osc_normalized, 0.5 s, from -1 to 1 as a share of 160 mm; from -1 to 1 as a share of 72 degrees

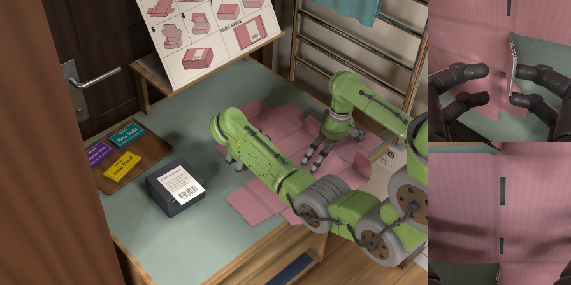R 525 -134 -4, 1 0 -100, 1 100 0, 126, tips 19 -101 127, 18 103 128, -18 103 128, -18 -102 128. L 638 83 48, 20 -47 -86, 3 88 -48, 24, tips 18 21 131, 18 -19 130, -18 -19 131, -18 19 131. Base. Camera -138 783 1140, 57 -42 -71, -62 -78 -4

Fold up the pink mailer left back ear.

[-0.001, -0.004, 0.000, 0.000, 0.000, 0.000, -1.00, -0.009, -0.003, 0.004, 0.000, 0.000, 0.000, 0.000, 0.000, 0.000, 0.000, 0.000, 0.000, -0.013, -0.474, -0.181, 0.206, -0.007, -0.001, 0.66, 0.000, -0.008, -0.008, 0.000, 0.000, 0.000, 0.000, 0.000, 0.000, 0.000, 0.000, 0.000, 0.000, 0.000, 0.000]
